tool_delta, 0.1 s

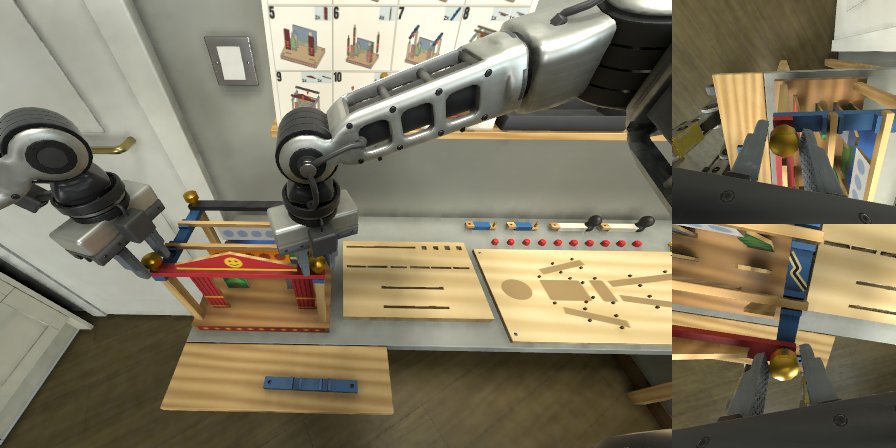R -29 349 239, 0 100 0, 93 0 36, 32. L -299 349 243, 0 100 0, 28 0 96, 32. Base. Head -7 47. Camera 592, 0 73 68, 100 0 0

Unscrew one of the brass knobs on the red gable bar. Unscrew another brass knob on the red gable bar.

R500500500500500554500 L500500500500500554500 B500500500
